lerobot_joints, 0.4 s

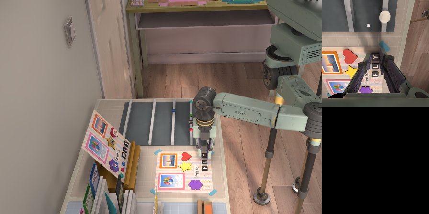R joints -80 98 83 122 80 92 69, 608 127 18, 0 0 -100, -93 37 0, 21. Torso joints 558. Base. Camera 1050 1100 1031, -22 -77 -60, -95 32 -6
{"j1.pos": -80.2, "j2.pos": 97.9, "j3.pos": 82.8, "j4.pos": 122.3, "j5.pos": 79.6, "j6.pos": 91.9, "j7.pos": 69.3, "grip.pos": 17, "t1.pos": 558.4, "forward.pos": 0.0, "left.pos": 0.0, "turn_left.pos": 0.0}

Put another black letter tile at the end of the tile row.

{"j1.pos": -80.3, "j2.pos": 97.7, "j3.pos": 83.1, "j4.pos": 122.4, "j5.pos": 79.8, "j6.pos": 91.8, "j7.pos": 69.3, "grip.pos": 13, "t1.pos": 558.4, "forward.pos": -0.1, "left.pos": -0.1, "turn_left.pos": 0.0}
